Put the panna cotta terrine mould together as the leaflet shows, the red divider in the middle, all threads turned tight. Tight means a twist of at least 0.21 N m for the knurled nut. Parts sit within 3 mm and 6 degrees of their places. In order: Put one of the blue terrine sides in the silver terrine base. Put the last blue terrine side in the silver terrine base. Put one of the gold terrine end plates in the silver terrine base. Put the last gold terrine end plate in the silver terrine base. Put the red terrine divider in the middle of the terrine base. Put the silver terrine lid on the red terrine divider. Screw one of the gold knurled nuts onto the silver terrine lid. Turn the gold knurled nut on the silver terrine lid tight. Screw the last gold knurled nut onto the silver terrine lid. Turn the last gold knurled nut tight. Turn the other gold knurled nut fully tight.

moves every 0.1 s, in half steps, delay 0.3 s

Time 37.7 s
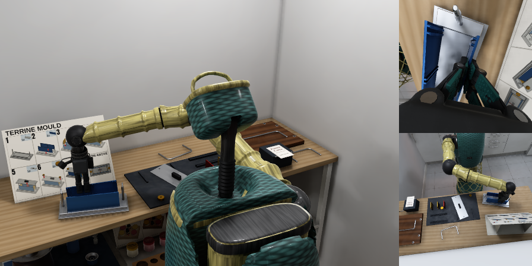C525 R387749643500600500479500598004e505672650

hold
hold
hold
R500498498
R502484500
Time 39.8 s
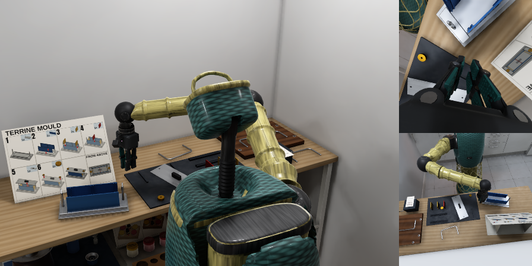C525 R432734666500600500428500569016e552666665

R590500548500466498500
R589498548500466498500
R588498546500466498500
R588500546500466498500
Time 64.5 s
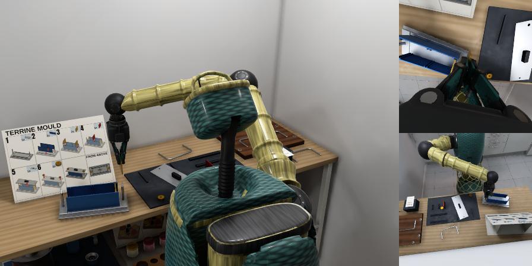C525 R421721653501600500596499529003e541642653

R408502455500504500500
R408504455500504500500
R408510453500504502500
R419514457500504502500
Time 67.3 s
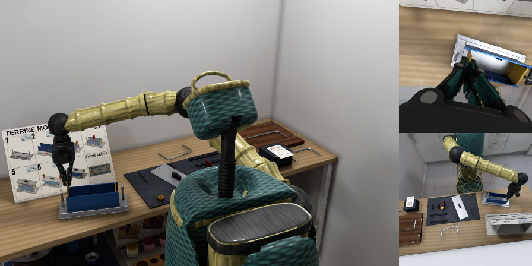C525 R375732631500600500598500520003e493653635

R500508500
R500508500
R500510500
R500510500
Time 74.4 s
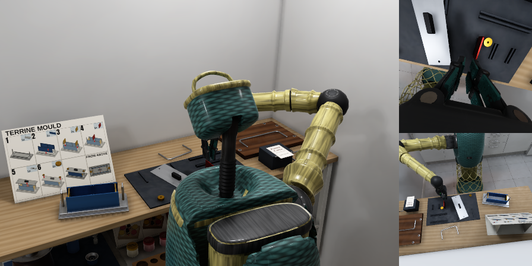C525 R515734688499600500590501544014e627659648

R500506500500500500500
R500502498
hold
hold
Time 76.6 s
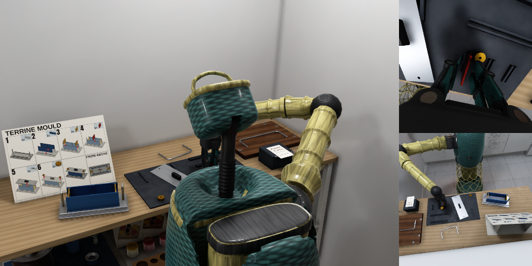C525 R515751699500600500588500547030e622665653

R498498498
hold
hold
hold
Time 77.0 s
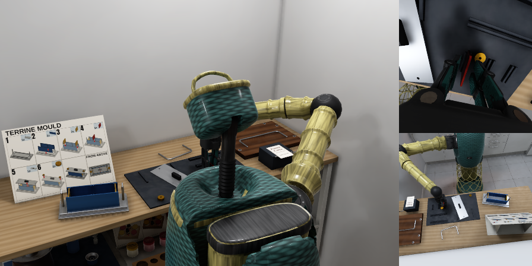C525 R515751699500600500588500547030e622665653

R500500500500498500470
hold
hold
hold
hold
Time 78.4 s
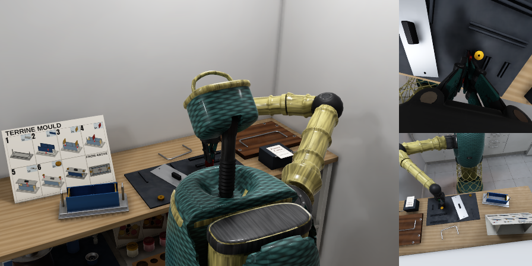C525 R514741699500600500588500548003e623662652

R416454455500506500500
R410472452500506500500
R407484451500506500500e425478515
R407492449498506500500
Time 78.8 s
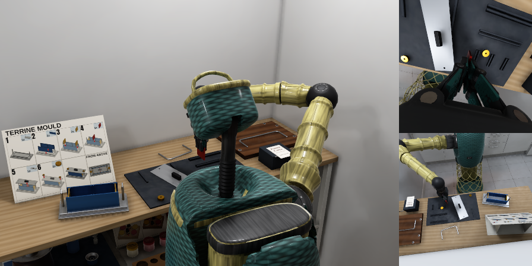C525 R503724692500600500589500545003e615652651

R407498449498506502500
R407500449500506502500
R407500449500506502500
R407500449500506500500
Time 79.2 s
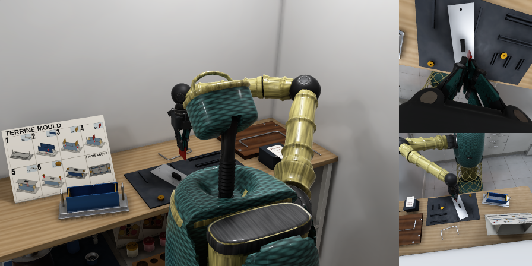C525 R483720681501600500591499541003e598646654

R407500449500506500500
R407500449500506502500e414492499
R407498449500506502500e413494497
R407498449500508502500e410492493
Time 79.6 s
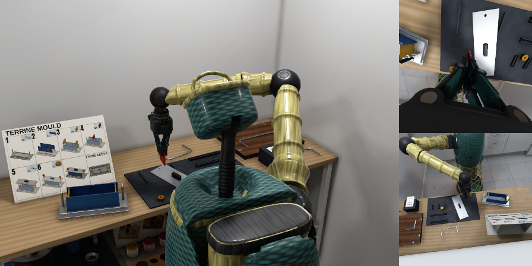C525 R462720670501600500593499536003e579642655

R407500449500508500500
R407502449500506500500
R407500449500506502500
R407502449500506502500
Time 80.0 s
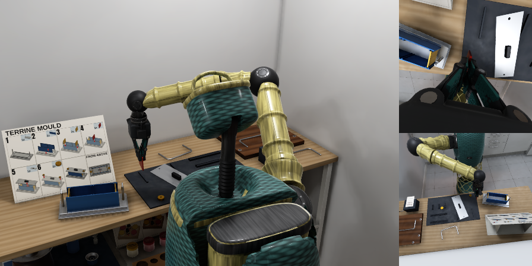C525 R441720659500600500595499531003e558639654

R407504449500506502500
R407508451500506502500
R416514455500506502500
R432518462
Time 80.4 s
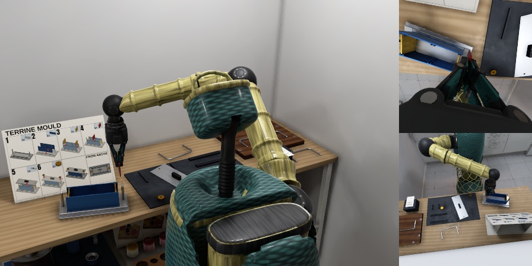C525 R420720648501600500596499526003e537638649

R453522474500502502500
R472522486
R486520493500502500500
R495514497
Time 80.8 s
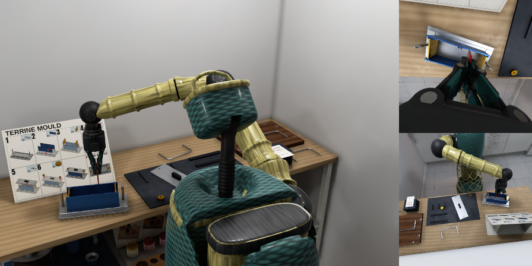C525 R402723638501600500597499523003e519641644

R500508498
R500504500
hold
hold
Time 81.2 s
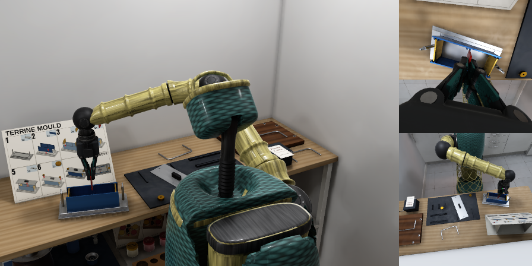C525 R397728636501600500598499521003e514643643

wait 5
R500502500
R500504500
R500504500
R500504500
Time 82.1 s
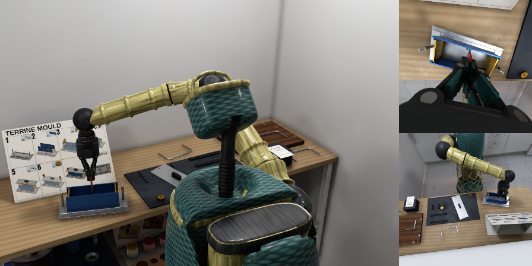C525 R397728636501600500598499521003e514643643

R500506500
R500510500
R500510500
R500510498
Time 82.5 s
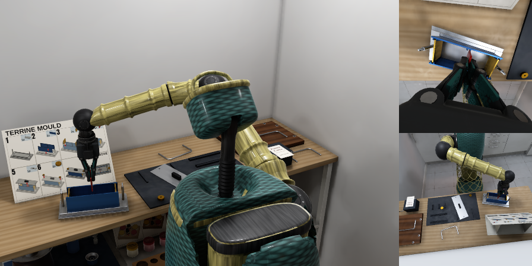C525 R397729636501600500598499521003e513644643

R500508498
R500508500
R500510500
R500510500
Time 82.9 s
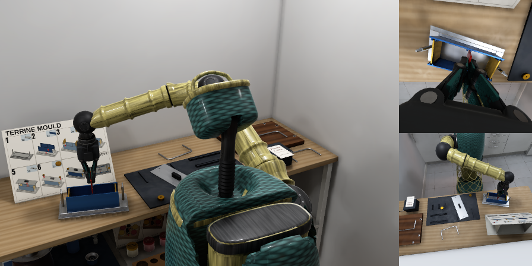C525 R397732636501600500598499521003e513645643

R500510500
R502510500
R502510498
R500510498
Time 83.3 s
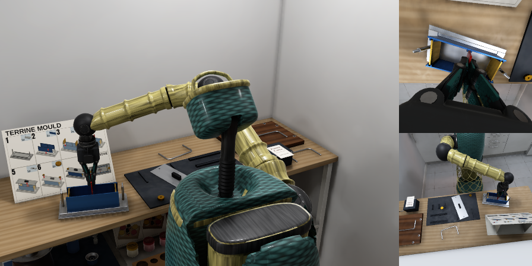C525 R397734636501600500598499521003e513646644

R500510500
R500510500
R500510500
R500510500
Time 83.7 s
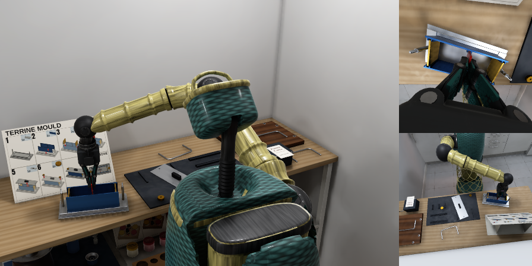C525 R397736636500600500598499521003e512646644

R500510500
R502510498
R502510498
R500508500
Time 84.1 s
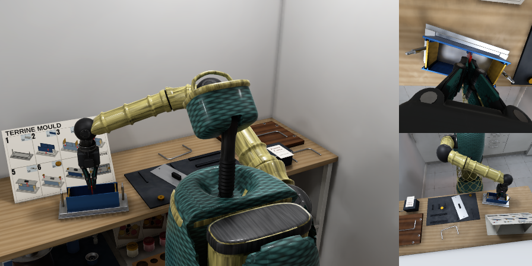C525 R397739636501600500598499521003e512648644

R500508500
R500510500
R500510500
R500510500
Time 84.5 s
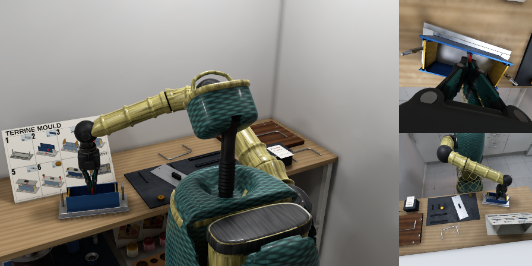C525 R397741636501600500598499521003e512649645

R500510500
R500510500
R500508500
R500510500
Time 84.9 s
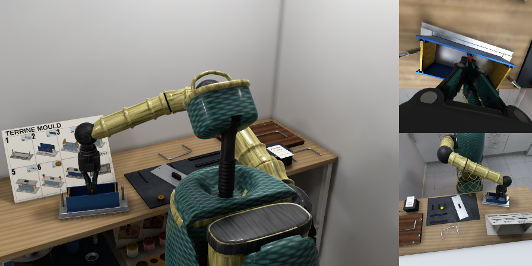C525 R397743636501600500598499521003e511650645

R500510500
R500510498
R500510498
R500510500
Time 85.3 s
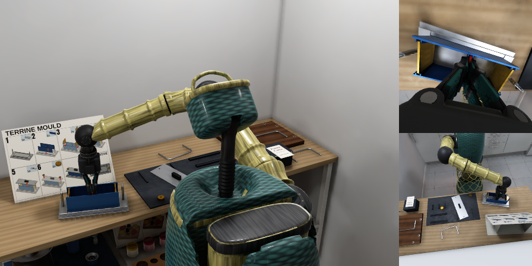C525 R397746636501600500598499521003e511651645

R500500500
hold
hold
hold
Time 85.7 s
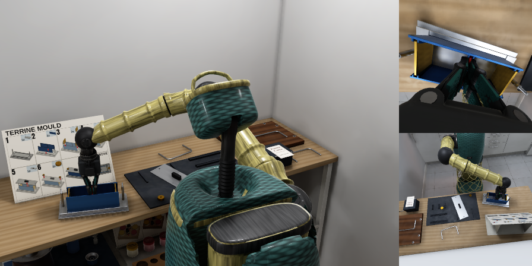C525 R397748636501600500598499521003e510652645

hold
hold
R500500500500500500524
hold
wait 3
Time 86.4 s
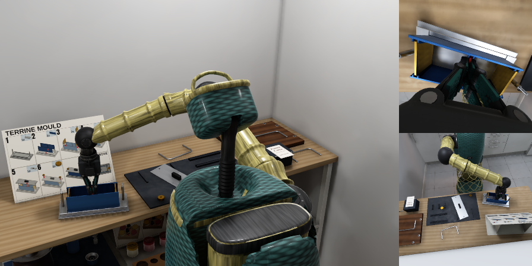C525 R397748636501600500598499521004e510651645

R500488500
R500470500
R512458508502498502500
R531454520509494502500
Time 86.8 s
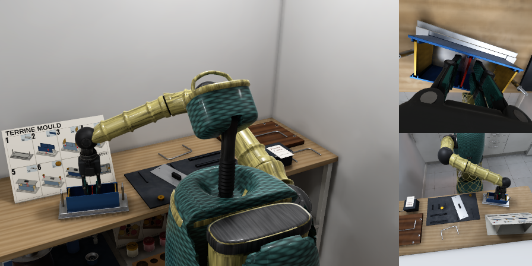C525 R397748636501600500598499521030e510652645

R555462535515490505500
R576478547520486506500
R586488555522482507500
R589494558524482507500
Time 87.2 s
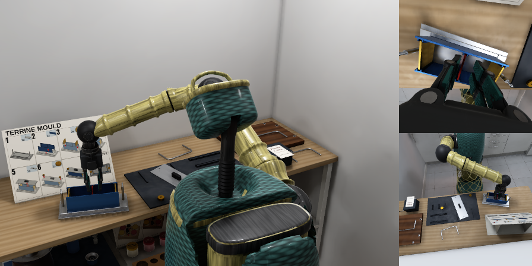C525 R400740638499600503597500523030e515646645

R589496558525482509500
R586496557525482509500
R588498556523482509500
R588498556523482511500
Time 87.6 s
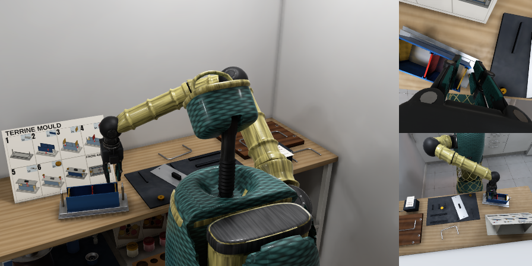C525 R418736650492598520594500535030e534637648

R587498559523482513500
R586498557521482514500
R588500556521482514500e620516506
R588502556521482514500e626526505
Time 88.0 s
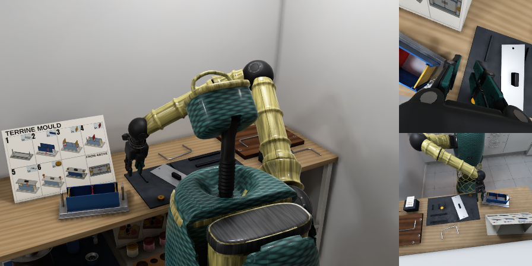C525 R438736663480591535588500548030e558631649

R586504557521484514500e630538504
R586506555520484516500e633552499
R576512549518484515500
R562518539513488511500
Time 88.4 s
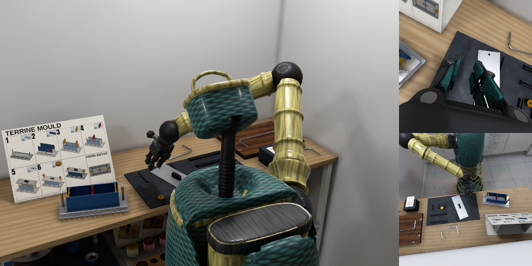C525 R458736676465582546580501560030e585634650

R541522528510492508500
R520526514505496505500
R507522503
R500514500
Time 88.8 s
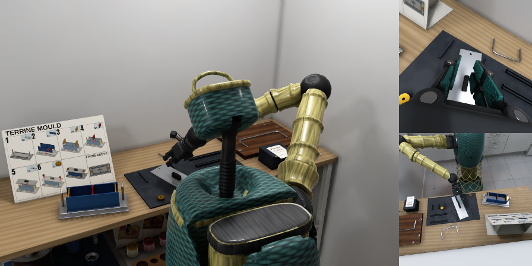C525 R475739686451571551572500569030e610646650

R498508500
hold
R500502498
hold
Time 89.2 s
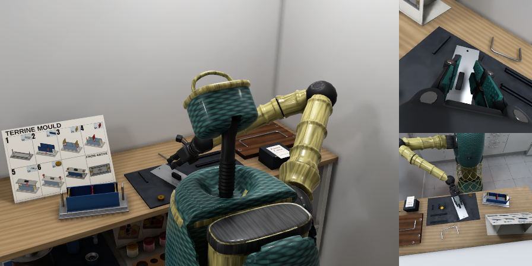C525 R477743688448568551571500571030e615652651

hold
R500502498502500500510
R497512497507502492500
R494524493511504487500
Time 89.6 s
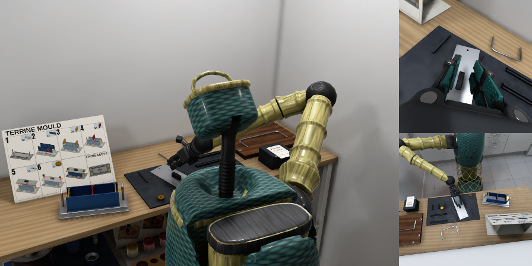C525 R478744688448568552571500571030e615652651

R495534495510502490500
R500538498505502495500
R504532501
R502522502
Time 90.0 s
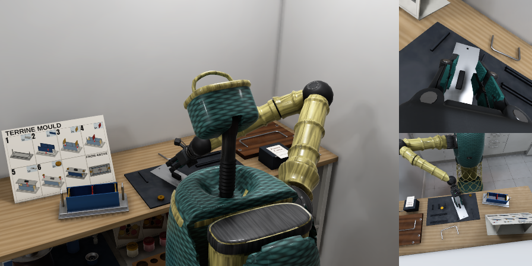C525 R477747688453568555572494569040e611652653

R500514500
R498508498
R500504500
hold
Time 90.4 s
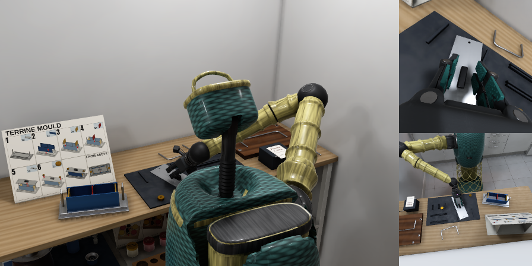C525 R477754688455568557572490569040e608656655

hold
hold
hold
R500500498500500500460
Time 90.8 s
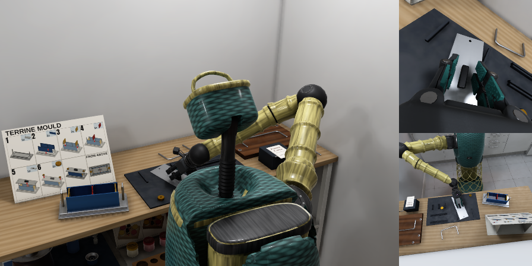C525 R477755688455568557572490569040e608657656

hold
hold
R498498500
hold
hold
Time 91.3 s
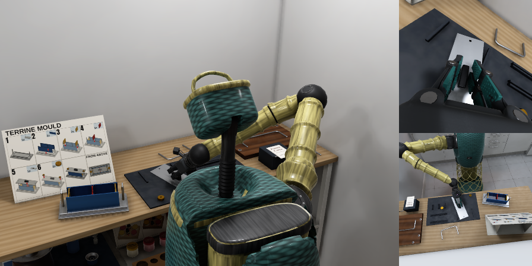C525 R477755688455568557572490569015e608657656

R500490500
R500472498
R497450495500498500500
R492432490500496500500
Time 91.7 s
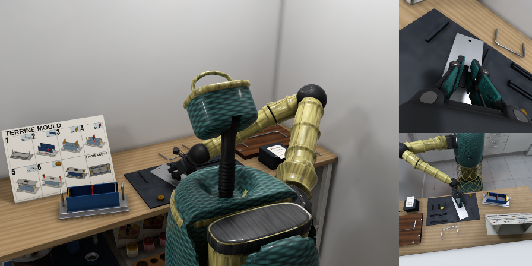C525 R477755688455568557572490569016e608657656

R481422480500492500500
R468418466500486500500
R455426453500480500500
R441440439498476500500
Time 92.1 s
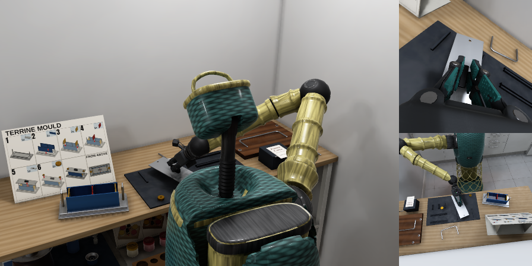C525 R476743686453568556570491570016e609650652

R433458431498474502500
R431474427498470502500
R430484425497468503500
R428492424497468503500
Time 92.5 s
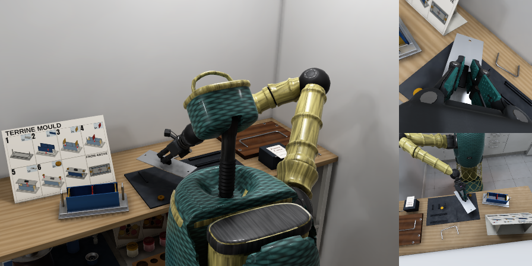C525 R465729675445569547559492581016e606638647

R428496424498470502500
R428500424498470500500
R428500424496468501500
R427498422497468503500
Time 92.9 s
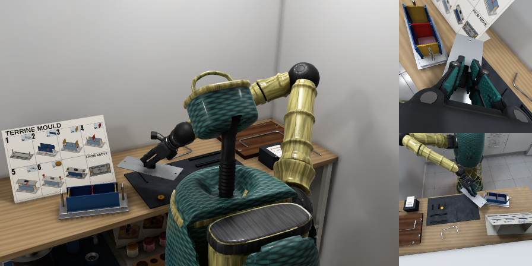C525 R449726658434568532539494592016e596633647

R427498422497468503500
R430502423496468501500
R433502427496470501500e413464476
R438500434498474500500
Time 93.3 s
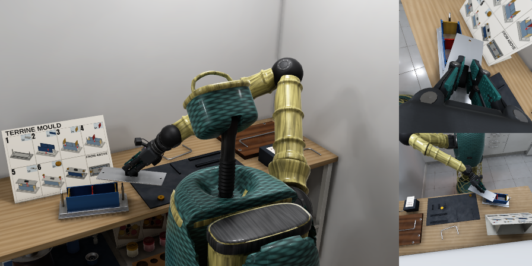C525 R433726641428568514516496599016e580628647

R446502440498476500500e410452452
R452504449498480500500e433480474
R458504458498482500500e470532523
R468504468498486500500e492562549
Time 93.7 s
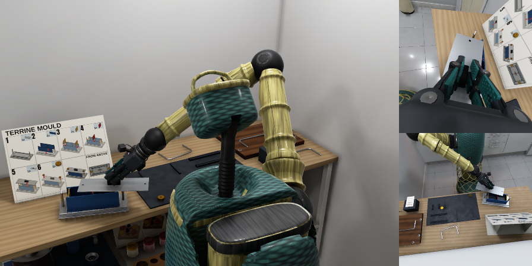C525 R419726626427568497494498600016e561620641

R478504476498488500500e498558546
R485506481498492502500e496538528
R492506490e494516511
R497504497e494504501
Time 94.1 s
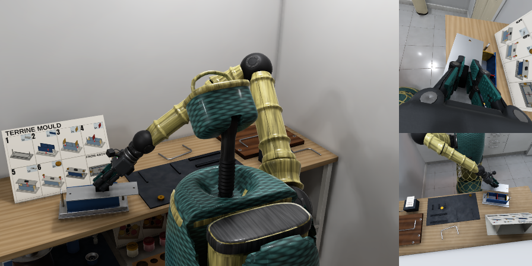C525 R410728617429569487482500598016e552623642

R502502500e498502500
R502502500e500502500
Re500500498
Re500500500
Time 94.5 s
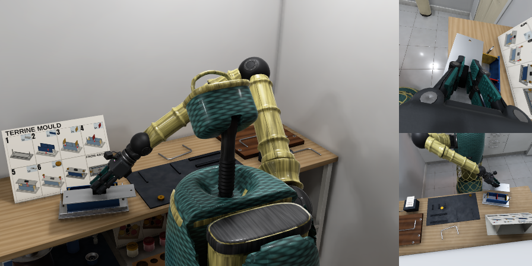C525 R408729615428568485479500598016e550628646

Re500500500
Re500500500
Re500500500
Re500500500
Re500500500
